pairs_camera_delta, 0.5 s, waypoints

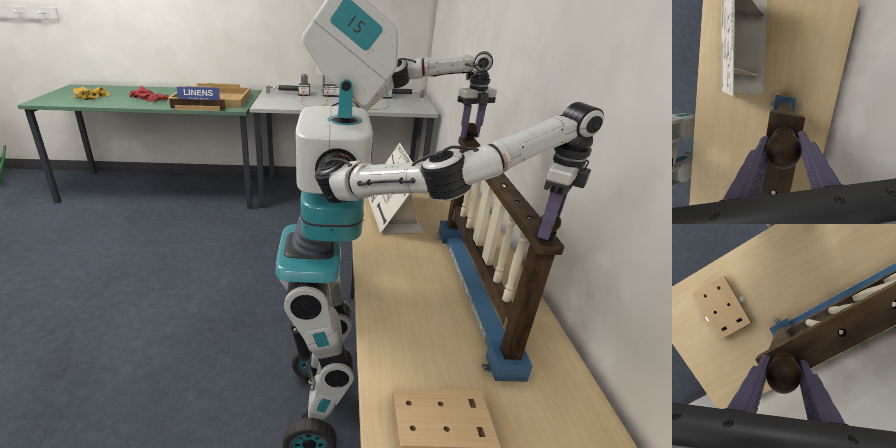R 494 11 1024, -3 87 50, 61 -38 70, 44. L 503 -338 1646, -3 87 49, 95 -12 28, 44. Base. Camera 958, 3 -87 -49

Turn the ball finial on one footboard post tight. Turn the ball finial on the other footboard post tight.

R: position x=+0 y=+1 z=+0 rotation rx=-2.1 ry=+54.1 rz=+31.0 grip=-10 | L: position x=+0 y=+1 z=+1 rotation rx=-1.7 ry=+54.4 rz=+30.7 grip=-10 | base forward=+0 left=+0 turn_left=+0.0
